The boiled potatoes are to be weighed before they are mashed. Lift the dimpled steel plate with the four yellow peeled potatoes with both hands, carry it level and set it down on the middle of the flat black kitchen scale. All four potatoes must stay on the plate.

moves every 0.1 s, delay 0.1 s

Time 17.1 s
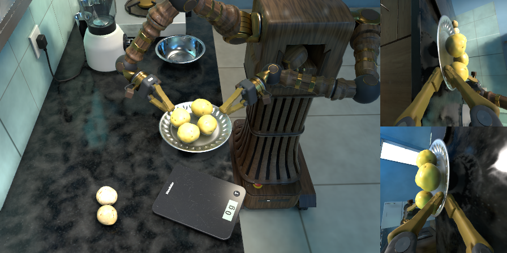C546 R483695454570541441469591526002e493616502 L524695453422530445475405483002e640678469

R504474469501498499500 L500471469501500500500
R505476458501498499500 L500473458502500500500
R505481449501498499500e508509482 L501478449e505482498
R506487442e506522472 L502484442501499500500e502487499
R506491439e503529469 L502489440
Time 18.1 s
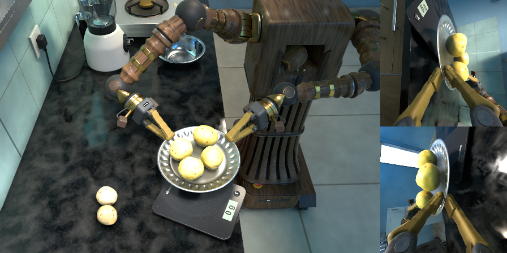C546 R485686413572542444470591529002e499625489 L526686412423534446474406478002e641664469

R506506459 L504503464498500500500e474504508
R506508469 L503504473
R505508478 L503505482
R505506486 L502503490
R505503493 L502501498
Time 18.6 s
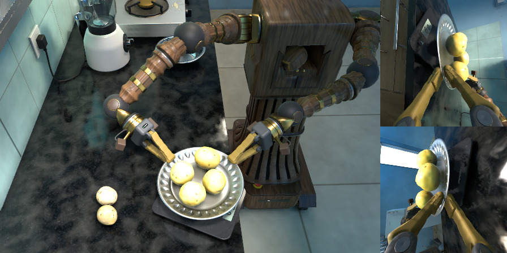C546 R486690398572541444470591529002e497639481 L527689397422534447473406479002e633663471

hold
hold
hold
hold
R504500504 L502498509
R504502504 L502501510
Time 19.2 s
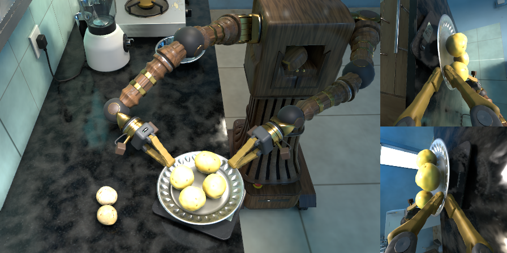C546 R486691396572541444470591529002e497642480 L527690395423534447474406479002e630665472

R504507504 L502506510
R504511504 L502510510
R504512504 L502512510
R504511504 L502512510
R504509504 L502509510e496522502
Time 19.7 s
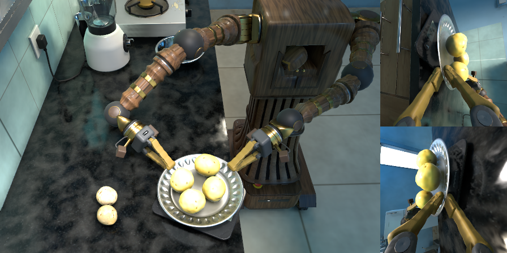C546 R486694396572541444470591528002e497644480 L527694394422534447474406479002e630667472

R505507504 L503507510
R505505504 L503505510
R505503504 L503503510
hold
R504499504
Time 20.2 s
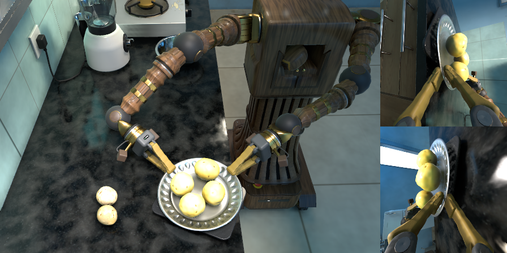C546 R486698396572541444470591528002e497646479 L527698394422533447474406479002e630671472

hold
hold
R504498504500498500510 L502497510499500500510
R504496504 L502496510
R503496504 L503496510
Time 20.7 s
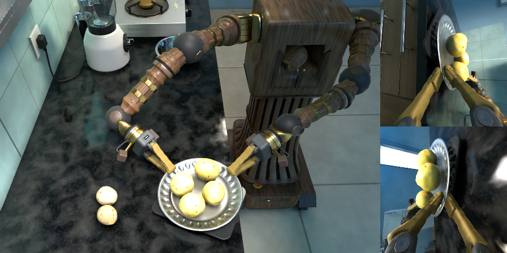C546 R486698396572541444470591528007e497646479 L527698394422533446474406479006e629672472

R501500504 L504496510
R501499505 L505496510
R500499505 L506496511
R496498508 L509497513
R492498510 L513498516
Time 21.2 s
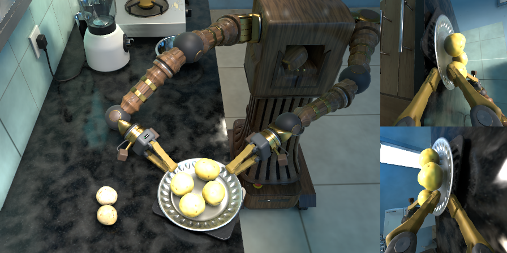C546 R486697396573541445470591528016e497646479 L526697395422533446474406480016e629671472

R486496515 L520499520500499500500e529499490
R480493520500500501527 L525497524500499500527e536500488
R476483524 L529486527
R473472526500500500540 L531476528500500500540
R473464526499500500530 L531467527500500500534
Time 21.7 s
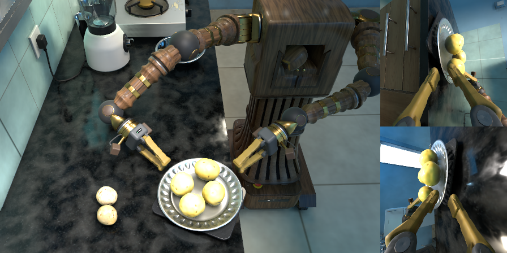C546 R480695401573542445469591528029e493645482 L533695399423532445475405480026e642670468

R475462525 L529464525
R481468521 L523469521
R487476516 L516478516
R494487510 L509489511
hold
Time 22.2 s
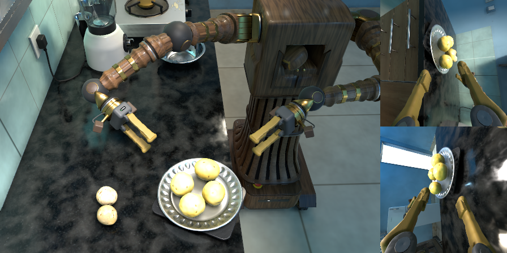C546 R470682409572541445469591527059e488642488 L544682407423532445475405480060e657664466

L501499504
hold
hold
hold
hold
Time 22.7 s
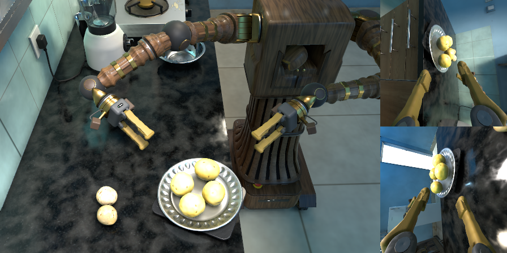C546 R469681410573541445469591527059e487642488 L545681408423532445475405480060e658663466

hold
R503499503 L501501503
L501502503
hold
hold
R503499503
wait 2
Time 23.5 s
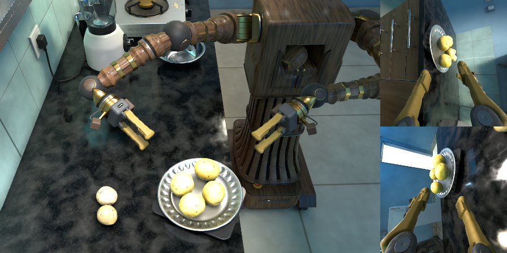C546 R469681409573541445469591527059e487642488 L545681408423532445475405480060e658663466

hold
hold
hold
hold
hold
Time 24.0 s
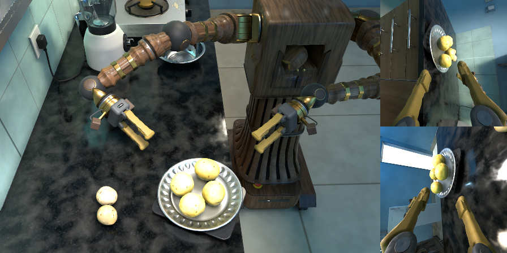C546 R469681409573541445469591527059e487642488 L545681408423532445475405480060e658663466

done
